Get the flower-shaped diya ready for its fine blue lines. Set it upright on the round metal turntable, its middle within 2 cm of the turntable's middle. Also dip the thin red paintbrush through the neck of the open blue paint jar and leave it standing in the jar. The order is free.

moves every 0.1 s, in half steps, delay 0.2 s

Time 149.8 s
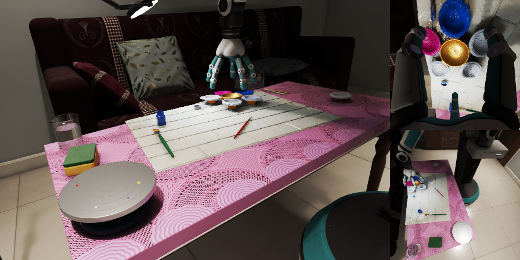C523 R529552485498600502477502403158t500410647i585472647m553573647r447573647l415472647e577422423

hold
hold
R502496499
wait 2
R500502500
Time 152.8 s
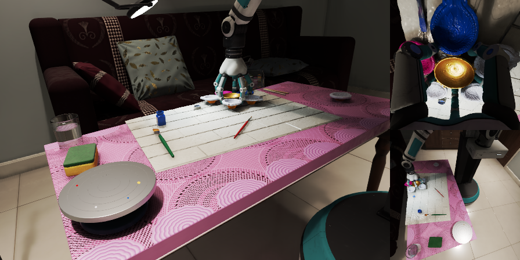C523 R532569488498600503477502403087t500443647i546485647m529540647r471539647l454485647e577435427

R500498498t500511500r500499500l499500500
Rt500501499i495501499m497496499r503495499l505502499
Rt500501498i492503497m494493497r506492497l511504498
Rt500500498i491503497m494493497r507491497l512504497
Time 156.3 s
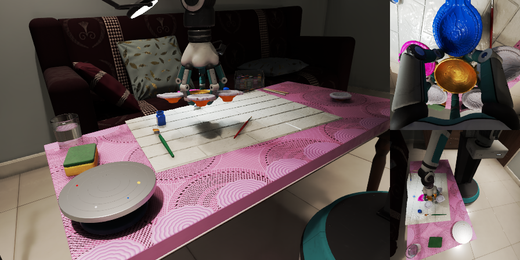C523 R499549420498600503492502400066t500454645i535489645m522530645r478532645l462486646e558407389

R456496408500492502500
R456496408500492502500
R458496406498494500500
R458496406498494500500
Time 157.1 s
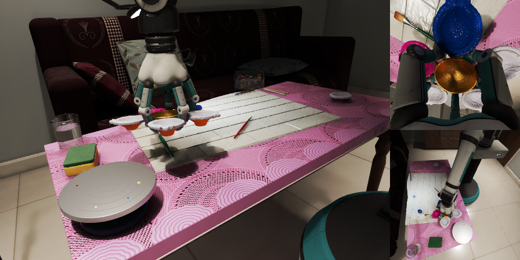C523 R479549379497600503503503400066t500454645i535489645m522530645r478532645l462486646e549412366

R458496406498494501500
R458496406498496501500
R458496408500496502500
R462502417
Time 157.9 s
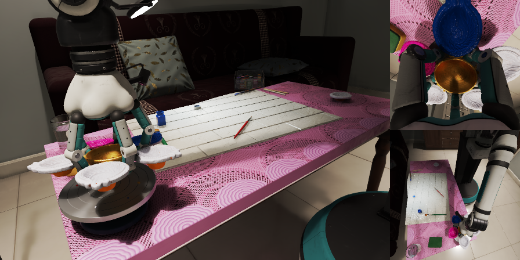C523 R461551341498600503509503400066t500454645i535489645m522530645r478532645l462486646e543428348

R502502500
hold
hold
hold
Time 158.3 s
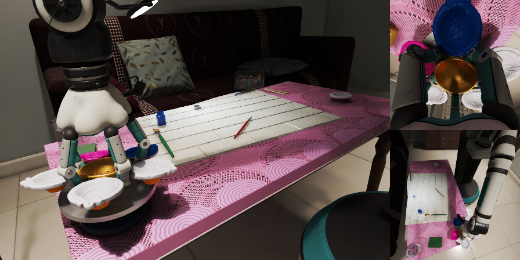C523 R460555341497600502509502400066t500454645i535489645m522530645r478532645l462486646e543430348

hold
R502496500
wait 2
R502498500
R502502500
R502506500
R502506500
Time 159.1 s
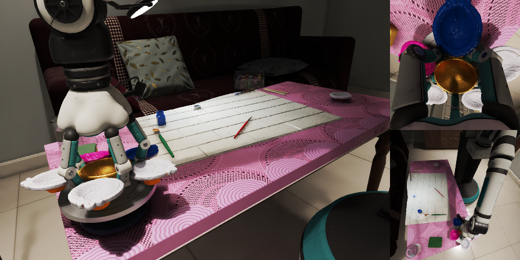C523 R460556341497600502509502400066t500454645i535489645m522530645r478532645l462486646e542430348

R502504500
R500504500
R502506500
R502508500
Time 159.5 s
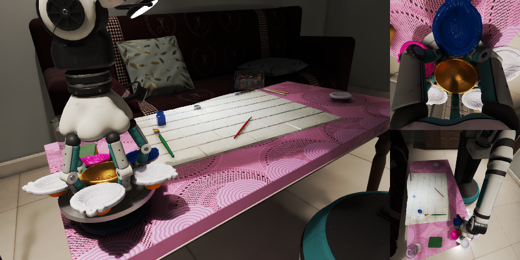C523 R460558341497600502509502400066t500454645i535489645m522530645r478532645l463487646e542432348

R502496500
hold
hold
hold
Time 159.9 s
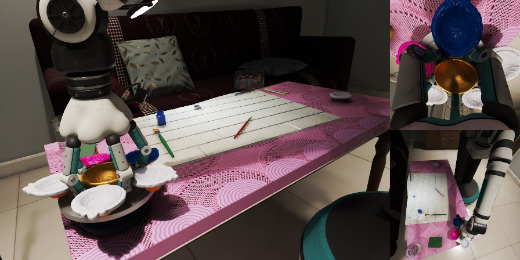C523 R460558341497600502509502400065t500454645i535489645m522530645r478532645l463487645e542432348

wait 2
R500498500i499500500l502502499
Rt500494502i507497503m503505502r497503502l492499503
R502498500t500480505i535488505m510515505r487517506l466490504
Rt500468503i564479494m519527506r479529505l440481494
Rt500465499i570477484m525536501r479528502l436480482
Rm518526498r483523496
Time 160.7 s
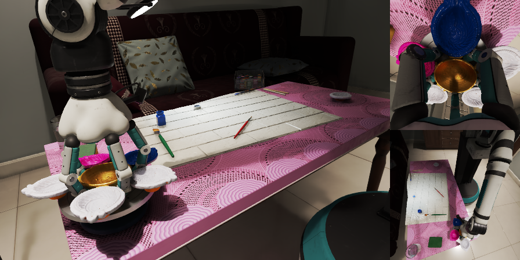C523 R460557341497600502509502400088t500441649i547485649m528538648r471541650l444482650e542432348

Ri522493486r488516495l481494488
Rt500496499i509497492m510514495l491497493
Rt500497499m505507497r496506498
Rt500497499
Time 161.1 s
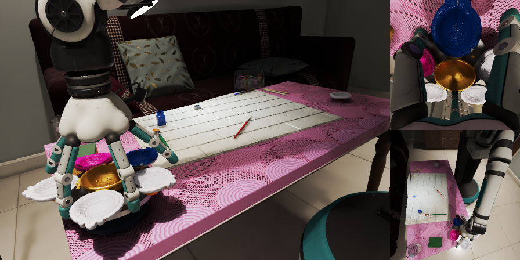C523 R460558341498600502509502400155t500412647i609464632m549567648r450569648l391465633e542432348

R502496500m501501500r499501500
R502482500t500501500
R502462500t500503500m499498500r501499500
R506440508500496502500t500506500m496495500r503496500
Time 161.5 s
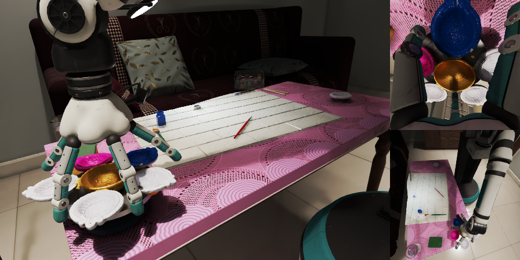C523 R461558341497600502509502400158t500409646i612463629m553573646r447573646l387463629e542431348

R517426516501494504500t500508500m495493500r505494500
R536438539500486508500t500509500m494492500r505492500
R559468563501476513500t500510500m494492500r506492500
R570490578503474515500t500508500m494492500r506491500
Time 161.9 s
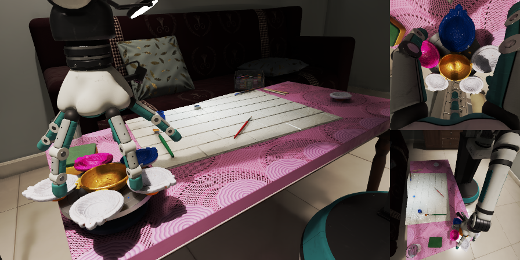C523 R463545343494600502513503401150t500417647i612463629m549567647r451568647l387464629e547416350

R574496579504474517500t500507500m494491500r506491500
R574498579507474516500t500506500m493491500r506491500
R574498579507474512500t500506500m493491500r507491500
R573502576509476506500t500506500m493491500r507491500
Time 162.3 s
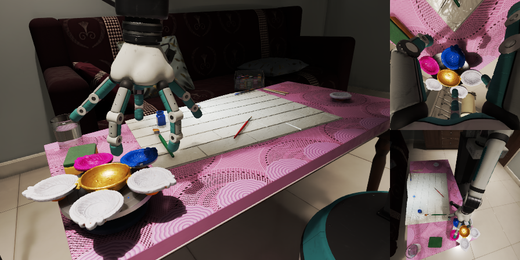C523 R478542360482598502532508405126t500427647i613463629m541556647r458557647l387464629e555401359

R571508576509476504500t500507500m493491500r507491500
R570512578510478500500t500508500m493490500r507491500
R570516578510480494500t500509500m493490500r507491500
R568518577507480489500t500509500m493490498r507491500
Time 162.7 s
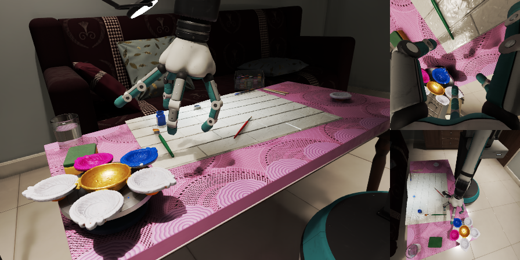C523 R493544377476597504548515414103t500435647i613463629m533546647r466547647l387464629e560395368

R568522577505480487500t500508500m493490494r507490496
R568526577502480484500t500509500m493491491r507490492
R569528575500482482500t500510500m494491489r506491489
R567530575498484481500t500511497m494492491r506492489
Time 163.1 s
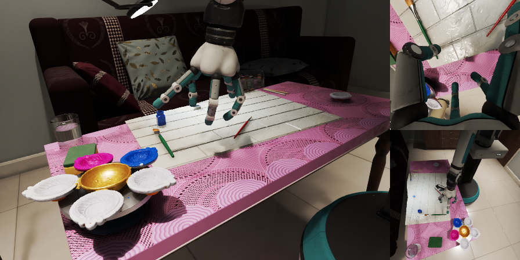C523 R508548394483598505562515423076t500446647i613463629m524533643r475535645l387464629e562396379

R565532573496484483500t500511493m494492495r506492493
R554540560495486487500t500511490m494492498r506491497
R540552542496490489500t500510489m494491499r506492499
R521552523t500510493r506491500
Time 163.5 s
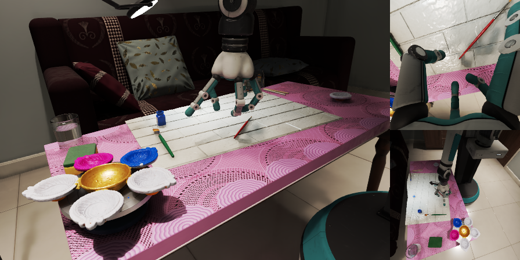C523 R522556410496600501573504432049t500460642i613463629m517523633r483524633l387464629e563402392

R509542506t500509496m497496500r503496500
R502524499t500508499m497496500r503496500
R500508498t500506499r502497499
Rt500505500
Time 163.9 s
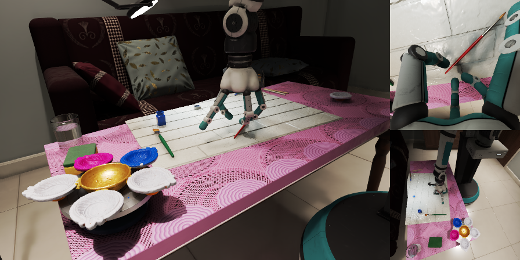C523 R527566414500600499575500434028t500473633i613463629m512516633r488516633l387464629e560410396

Rt500506500
Rt500505500
R502498500t500503500
R502502500500498500500t500501499i499500502m499499499r502498499l501500501
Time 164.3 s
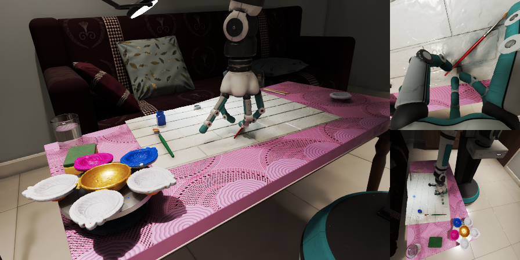C523 R526567414499600500575500434019t500480633i613463629m510513632r490514632l387464629e560410396

R502506500t500501500i501500500m500501500r500500501l500499500
R502508500500498500500l500500499
R504510501500496500500t500501501m500501501r499501501
R504510501t500501500
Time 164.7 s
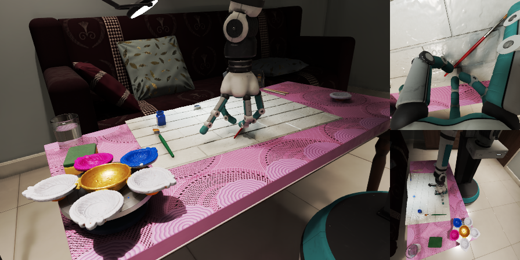C523 R526568415499600500576500435017t500482632i613463629m509513632r491513632l388463630e560411396

R503508503500498500500
R502508500502498500500l498499498
R502508500l498499498
R502510500500498500500
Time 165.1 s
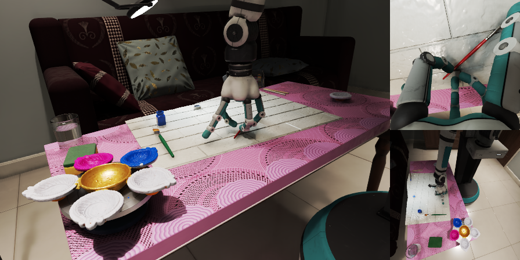C523 R527570415500600500577500436018t500483633i612464630m509514633r490514633l391465633e559413397

R502510500l496499496
R500508498
R500508498
R500510500l498499498
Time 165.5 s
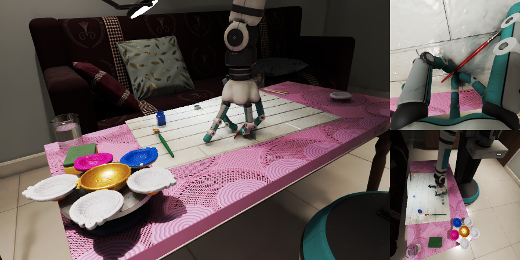C523 R527573415500600500578500437018t500483633i612464630m509514633r490514633l391465633e558415397

R502510500
R502496500
R502496499m501500501l499500499
Rl496499496
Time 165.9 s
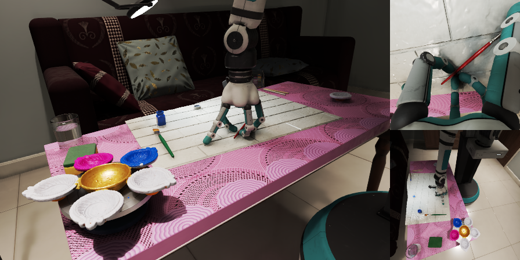C523 R527574415500600500578500437017t500484632i612464630m509513632r490513632l391465633e558416398

Rl496499496
Rl497499497
hold
Rt500503500m498497500r502497500l496499496
Rt500505500m497496500r503496500
Rm497496500r503496500
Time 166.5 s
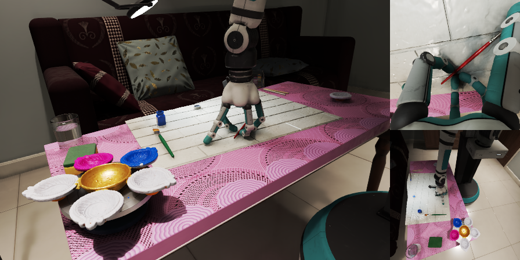C523 R527574415500600500578500437016t500484632i612464630m509513633r490513633l392465633e558415398

Rt500505501m497496500r503496500
Rt500505501m497496500r503496500
Rt500505500m497496500r504496500
Rt500500499m496495501r501499499
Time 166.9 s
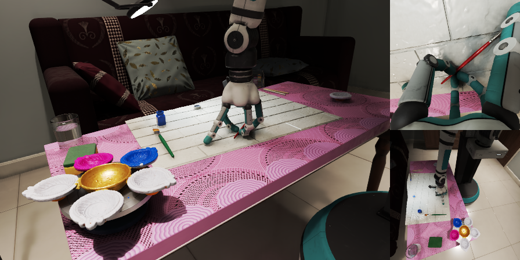C523 R527574415500600500578500437005t500490633i612464630m507508633r493509634l392465633e558415398

Rt500502498m498499498r502498498
Rt500504496i498500501m497498496r503496496l498499498
Ri495501504l501500500
R500498500i494502505l502501502
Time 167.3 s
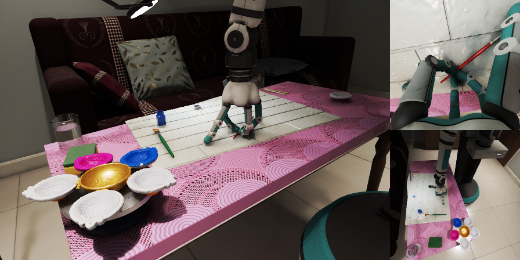C523 R527574415500600500578500437003t500491633i612464630m506506634r493508634l392465633e558415398

R500496500t500505497i496502504r504496496l503501503
R502490500i496501503m497497496l504501503
R502484499i496501503l505501503
R500478500i496501503l504501503
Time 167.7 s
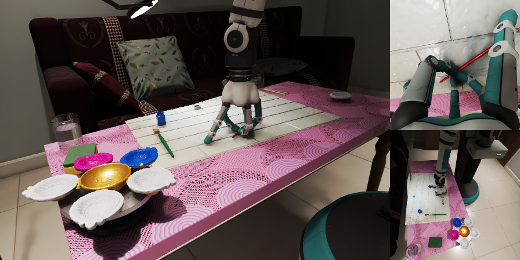C523 R527573415500600500578500437003t500491633i604466637m506507633r493508634l396466637e558415397

R500472500i496501503l505502503
R502468499l506502504
R502466499i499501501l503501502
R500470500l504501502
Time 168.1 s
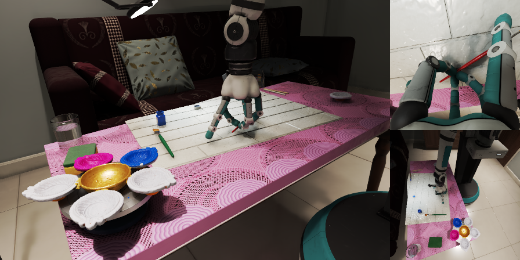C523 R527567415500600500578500437003t500492633i600467640m506508633r493509634l402468641e560410396

R500478500l502501501
R502486499
Rl503501501
hold
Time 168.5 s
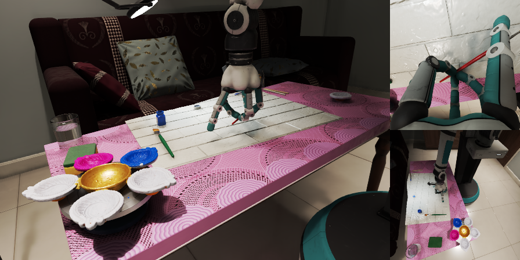C523 R527563415500600500578500437003t500492633i600468640m506508633r493509634l405469643e562406395

Rl503501501
Rl503501502
Rl503501501
hold
R496494501501504502500
R488488506504508507500
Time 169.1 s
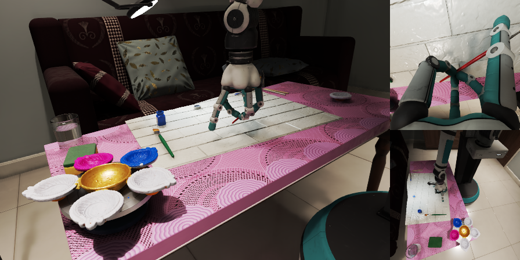C523 R527562415500600500578500437003t500492633i600468640m506508633r493509634l411471645e562406395

R479480510506514512500
R470474514509520516500
R463470516510524521500
R461468516509526525500
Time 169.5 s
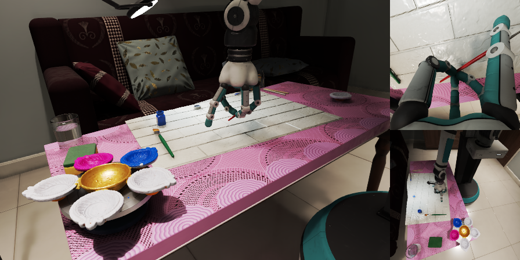C523 R523560417494600503572507431003t500492633i600468640m506508633r493509634l411471645e563403394

R459468517509528525500
R459468517507526524500
R459468517504526526500
R459468517504526528500
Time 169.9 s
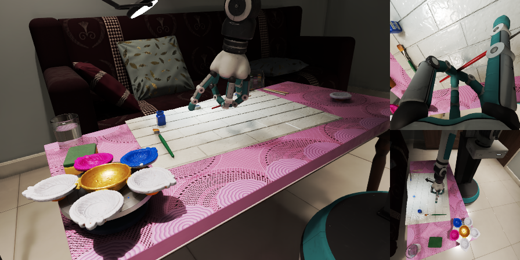C523 R514553421478597513554523419003t500492633i600468640m506508633r493509634l411471645e565400392

R459470517504524528500
R459472517501524529500
R459472517501524529500
R461472518500524529500
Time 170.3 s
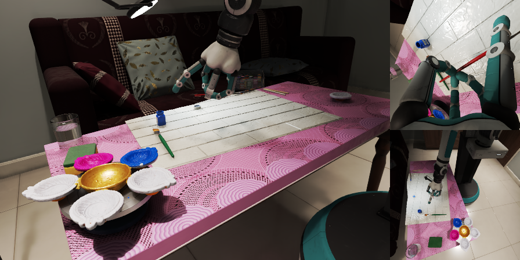C523 R504546425462590521532534412003t500492633i600468640m506508633r493509634l411471645e566398391

R461472518499522531500
R459474517499522533500
R459476517497522530500
R459476517495520530500
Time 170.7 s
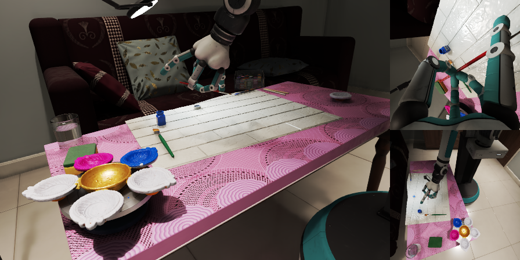C523 R494540429447580528507538408003t500492633i600468640m506508633r493509634l411471645e565398391

R461478518495518532500
R461480518494518534500
R459480517494518534500
R460482515492516533500
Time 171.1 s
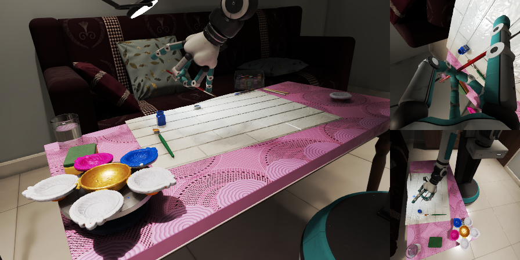C523 R484535434435568534485533407003t500492633i600468640m506508633r493509634l411471645e563402392

R459482517492516533500
R461482518492514533500
R461482518490512533500
R461484518490512533500
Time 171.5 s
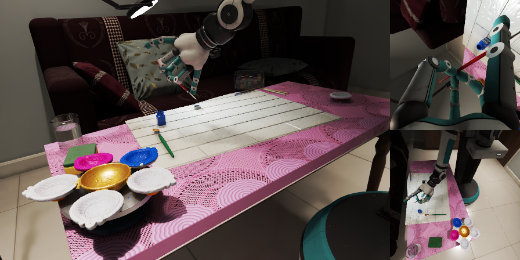C523 R475531438425552540466521408003t500492633i600468640m506508633r493509634l411471645e560407393

R465488517491510531500
R471494512492508527500
R475500511493506523500
R477504509493504521500
